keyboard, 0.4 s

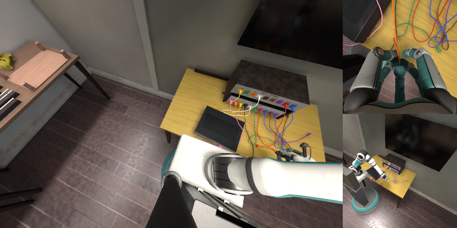R 630 699 58, -6 90 44, 69 36 -63, 16, tips 0 -22 147, 21 -7 147, 4 3 141, 12 -17 93, -3 -6 142. Base. Camera 1638, 0 91 42, 100 0 0

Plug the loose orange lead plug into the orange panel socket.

> a10 f6 s8 q2 x1
